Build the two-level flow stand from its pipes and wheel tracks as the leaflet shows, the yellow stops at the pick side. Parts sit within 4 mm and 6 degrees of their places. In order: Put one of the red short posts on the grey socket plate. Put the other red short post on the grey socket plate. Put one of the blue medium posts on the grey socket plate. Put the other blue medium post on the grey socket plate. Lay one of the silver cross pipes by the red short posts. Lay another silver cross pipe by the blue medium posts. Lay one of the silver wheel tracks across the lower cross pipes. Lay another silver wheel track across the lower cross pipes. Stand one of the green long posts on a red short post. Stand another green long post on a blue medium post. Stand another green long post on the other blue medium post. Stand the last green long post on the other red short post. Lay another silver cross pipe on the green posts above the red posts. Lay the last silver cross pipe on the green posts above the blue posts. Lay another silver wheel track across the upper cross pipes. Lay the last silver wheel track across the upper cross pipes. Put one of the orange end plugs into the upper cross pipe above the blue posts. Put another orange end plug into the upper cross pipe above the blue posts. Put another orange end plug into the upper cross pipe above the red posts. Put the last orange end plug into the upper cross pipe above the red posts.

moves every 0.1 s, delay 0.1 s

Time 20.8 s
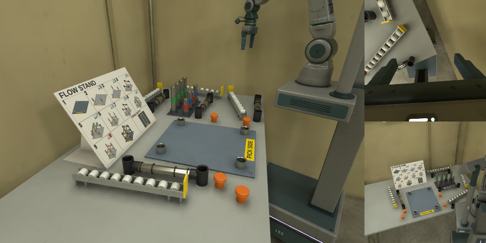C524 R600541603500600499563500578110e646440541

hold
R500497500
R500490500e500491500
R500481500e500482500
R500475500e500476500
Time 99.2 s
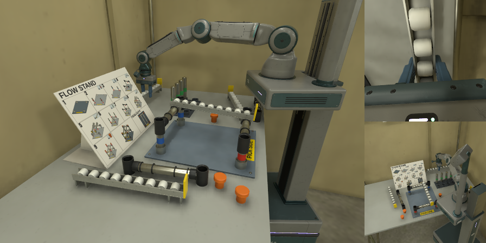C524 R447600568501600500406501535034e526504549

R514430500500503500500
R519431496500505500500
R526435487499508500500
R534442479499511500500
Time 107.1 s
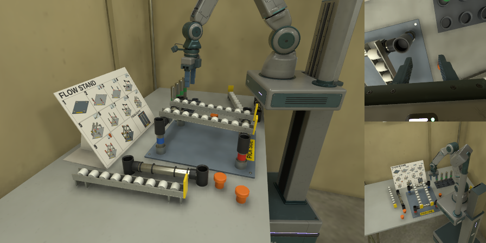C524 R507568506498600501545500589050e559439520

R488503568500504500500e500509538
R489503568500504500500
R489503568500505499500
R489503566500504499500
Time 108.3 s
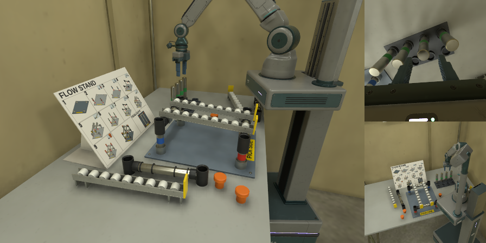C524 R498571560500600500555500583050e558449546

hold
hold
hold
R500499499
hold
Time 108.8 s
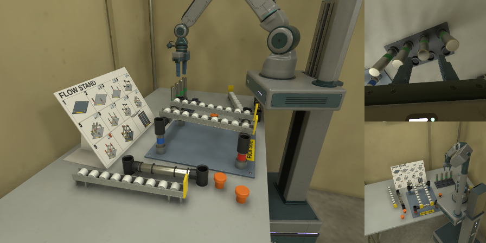C524 R498571560500600500555500583050e558449546

R500500499
hold
hold
hold
R500507499500500499500
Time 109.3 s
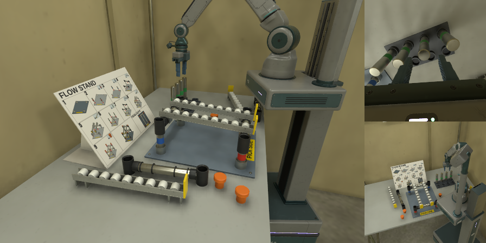C524 R498571560500600500555500583050e558449546

R499517499
R499531499
R500538500e483522511
R500534500e485520510
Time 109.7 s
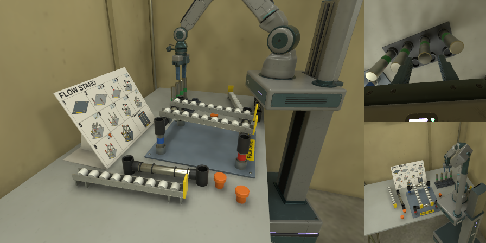C524 R498579559501600500555500583050e553455548

R499522500e490514506
R500510500e495506502
Re498502501
hold
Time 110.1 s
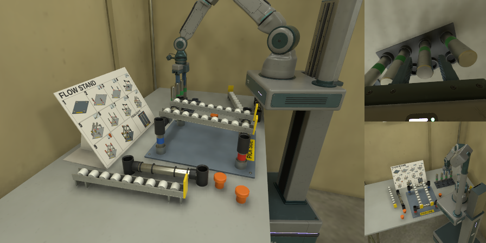C524 R498587559501600500555500583050e550458550

R500500500499500500460
R500500500499500500460
R500500500500500500460
R500500500500500500490
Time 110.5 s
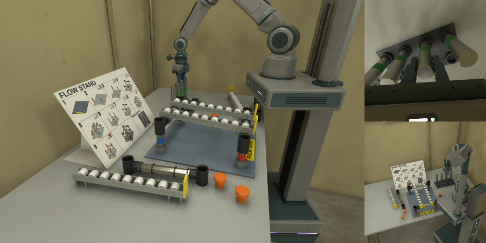C524 R498587559501600499555501583027e550459551

R500500500500500500490
R500500500500500500490
hold
hold
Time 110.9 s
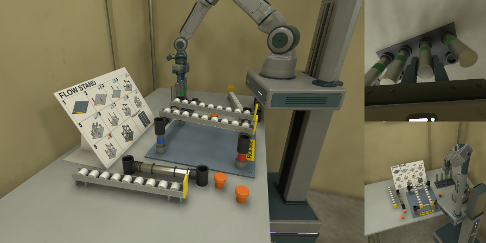C524 R498587559501600499555500583027e550458551

hold
hold
R500494500
R500485500
R502471497500499500500
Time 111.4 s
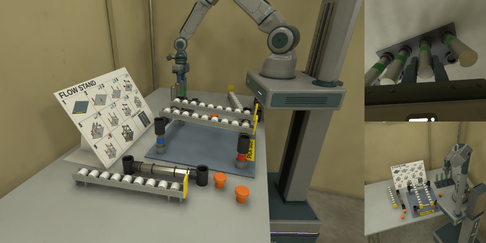C524 R498586559501600499555500583027e551457550

R505461491500497500500
R513458477500494500500
R521461462500490500500
R528469450500487500500
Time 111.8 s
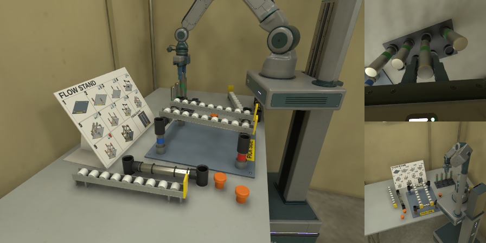C524 R501572553500600499550500586027e561445543

R531476444500486500500
R532482442500485499500
R531483441500485499500
R530484440499484500500
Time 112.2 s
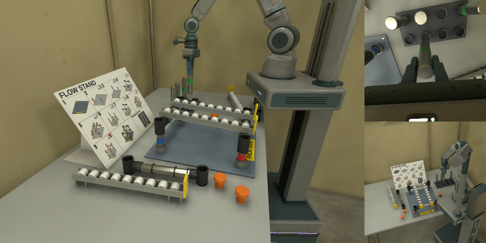C524 R513562531500600500532500595027e571435530

R529484439499484500500
R528484438499484500500
R526484437500485500500
R525484437500484500500
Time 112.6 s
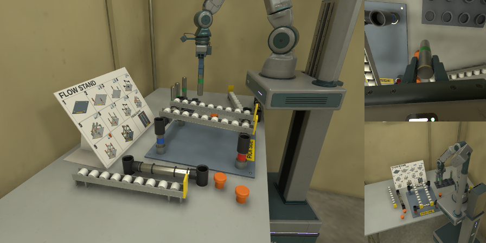C524 R525556507500600500511500599027e580428518

R524484437500484499500
R522484437499484499500
R520484435499485500500e511497485
R519484434499485500500
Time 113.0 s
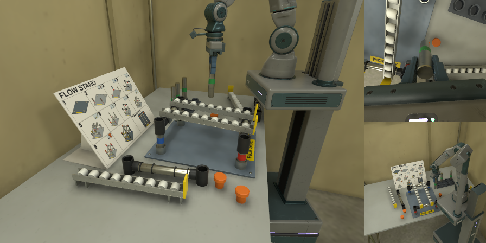C524 R534549482500600500489500599027e587426509

R518484434499484500500
R516484434499484500500
R515484434499484500500
R514484434499485500500
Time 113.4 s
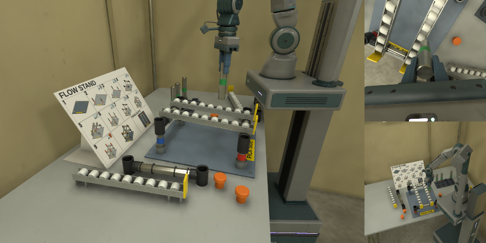C524 R541543456500600500468500595027e585426504

R512484434500485500500
R511485433500484500500
R510488433500484500500
R510497436499485500500
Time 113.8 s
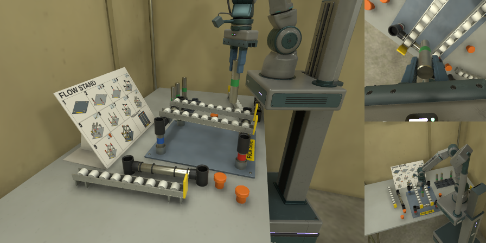C524 R545537430500600501448499585027e574431495

R509509442499487500500e464524466
R506524456499490500500
R503533471500493500500
R502530486
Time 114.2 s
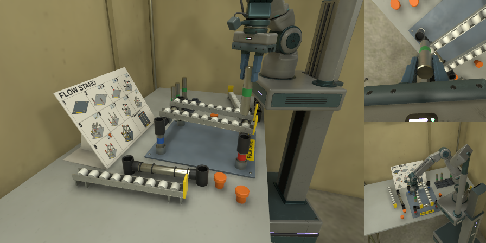C524 R548542409500600500435500576027e561440482

R501521495499499500500
R500510501
hold
hold
